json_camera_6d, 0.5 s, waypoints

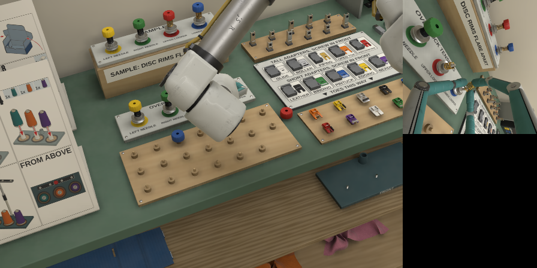R 34 -122 1059, 3 -30 95, 64 -72 -25, 12, tips 0 -12 199, 9 5 198, -13 8 199. Base. Camera 732, -9 -71 -70
{"arm": {"position": [0.034, -0.122, 1.059], "rotation": [-0.766, -0.620, -0.172, 0.643, -0.725, -0.248], "gripper": 0.012, "thumb": [0.000, -0.012, 0.199], "index": [0.009, 0.005, 0.198], "middle": [-0.013, 0.008, 0.199]}, "base": [0.000, 0.000, 0.000]}

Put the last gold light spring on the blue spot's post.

{"arm": {"position": [0.061, -0.141, 1.087], "rotation": [-0.726, -0.616, -0.306, 0.688, -0.641, -0.340], "gripper": 0.000, "thumb": [0.000, -0.008, 0.198], "index": [0.008, 0.004, 0.198], "middle": [-0.010, 0.004, 0.198]}, "base": [0.000, 0.000, 0.000]}
